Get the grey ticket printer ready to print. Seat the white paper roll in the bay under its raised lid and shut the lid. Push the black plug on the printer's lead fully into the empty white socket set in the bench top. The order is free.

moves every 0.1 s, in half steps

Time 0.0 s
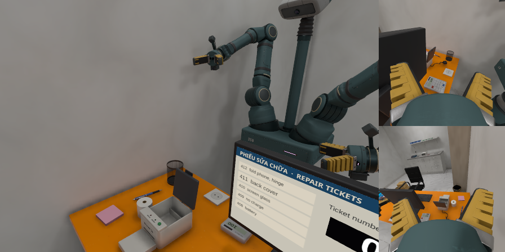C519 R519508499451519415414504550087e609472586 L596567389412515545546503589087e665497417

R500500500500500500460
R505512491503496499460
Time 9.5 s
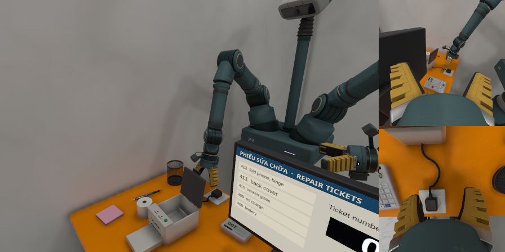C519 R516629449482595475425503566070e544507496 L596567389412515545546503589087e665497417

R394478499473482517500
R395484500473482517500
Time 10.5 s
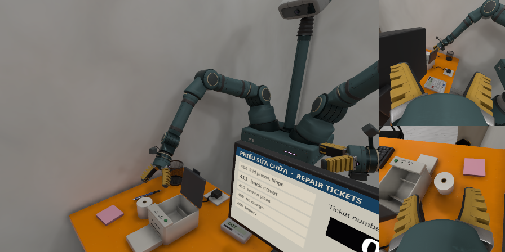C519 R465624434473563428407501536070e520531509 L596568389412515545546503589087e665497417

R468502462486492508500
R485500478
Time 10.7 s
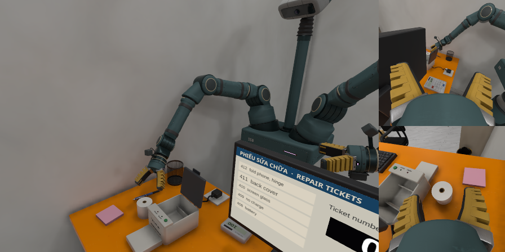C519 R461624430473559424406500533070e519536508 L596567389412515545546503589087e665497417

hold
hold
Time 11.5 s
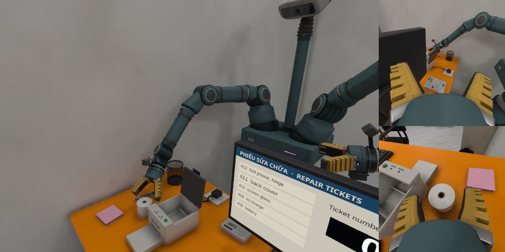C519 R460634424474558423405500532070e519549504 L596567389412515545546503589087e665497417

R496552475
R497542480500498500500
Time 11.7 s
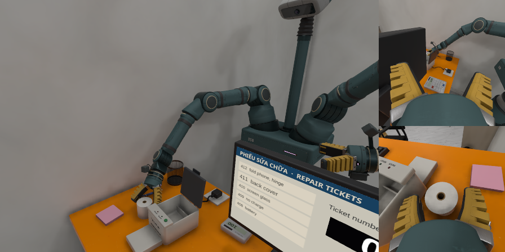C519 R459638422474558423405500532070e520556502 L596567389412515545546503589087e665497417

R498530487
R498516492
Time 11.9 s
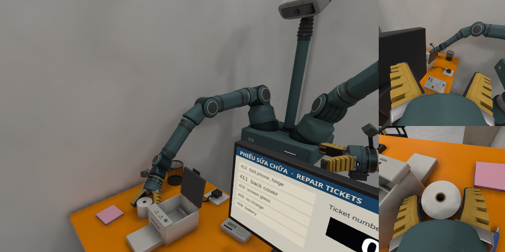C519 R459643420475558422405500531070e521561501 L596567389412515545546503589087e665497417

R499506497
hold
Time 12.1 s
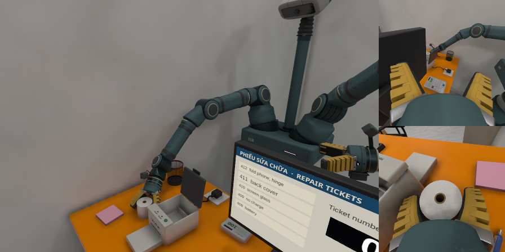C519 R459644420475558422405500531070e521563500 L596567389412515545546503589087e665497417

hold
R500500500500500500460
R500500500500500500460
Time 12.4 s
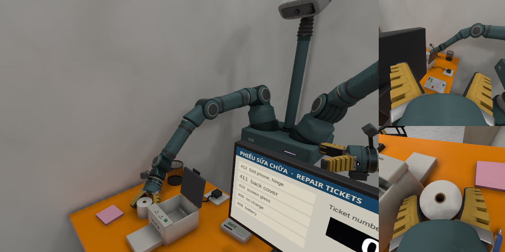C519 R459644420475558422405500531070e521562500 L596567389412515545546503589087e665497417

R500500500500500500460
hold
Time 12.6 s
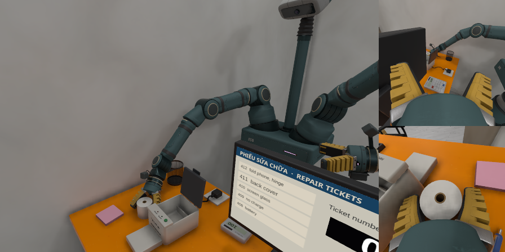C519 R459644420475558422405500531065e521562500 L596567389412515545546503589087e665497417

hold
R500500500500500500490
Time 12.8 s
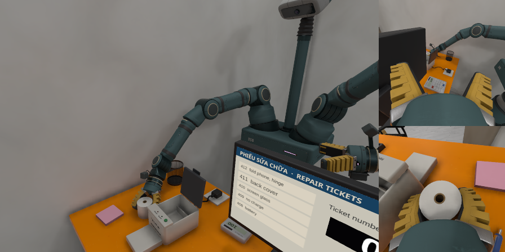C519 R459644420475558422405500531057e521562500 L596567389412515545546503589087e665497417

R500500500500500500490
R500500500500500500490
R500500500500500500490
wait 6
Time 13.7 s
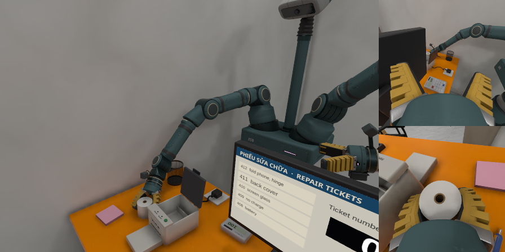C519 R459644420475558422405500531057e521563500 L596567389412515545546503589087e665497417

R501480503498508492500
R503460504496518482500
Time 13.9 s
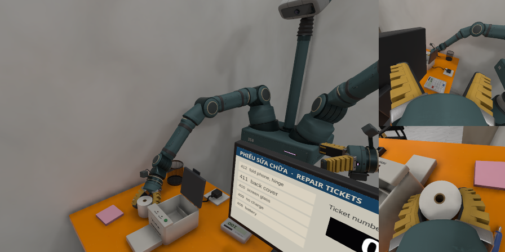C519 R459641420474558423407505535057e521561501 L596568389412515545546503589087e665497417

R506452506494528474500
R511460506492534468500e498444504
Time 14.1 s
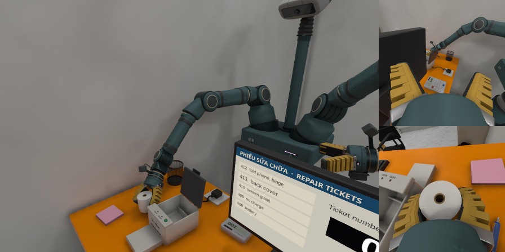C519 R460636421471559424412516546057e520554502 L596567389412515545546503589087e665497417

R512468507492536464500e499452502
R515476506493536462500e503456504
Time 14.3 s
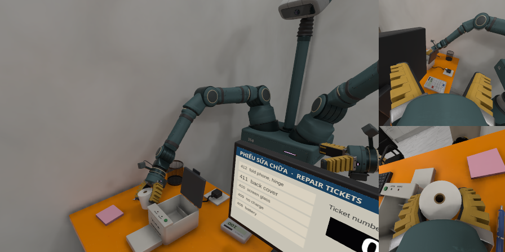C519 R461633421469561427423529557057e520548502 L596567389412515545546503589087e665497417

R512478507492538464500e501462507
R512480507492538464500
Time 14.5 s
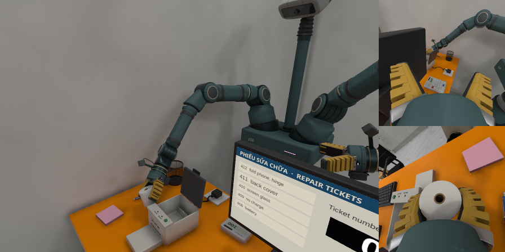C519 R463631422467563430437541566057e520544503 L596567389412515545546503589087e665497417

R515480506492536464500
R515480506492536464500
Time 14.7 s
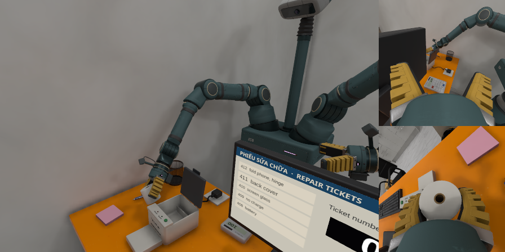C519 R464629423466565432452550572057e520541504 L596568389412515545546503589087e665497417

R512480507491538463500
R511484508492538461500
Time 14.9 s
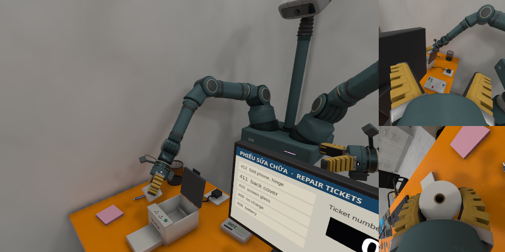C519 R466627423466568435471559576057e520538506 L596567389412515545546503589087e665497417

R508492507492536464500
R505496507492536464500
